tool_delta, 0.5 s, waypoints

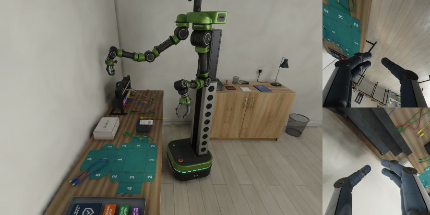R -513 523 1730, -5 100 -6, 77 0 -63, 23, tips 0 -21 145, 12 19 147, -12 19 146. L 151 685 1169, -24 88 -41, 93 33 16, 22, tips 0 20 146, 12 -19 147, -12 -19 147. Base. Camera 1706, 0 46 89, 100 1 0

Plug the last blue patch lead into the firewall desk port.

R499500500500500500501t500500500i500500500m500501500 L500500501500500500499t500500500i500500500m500500500 B531619501
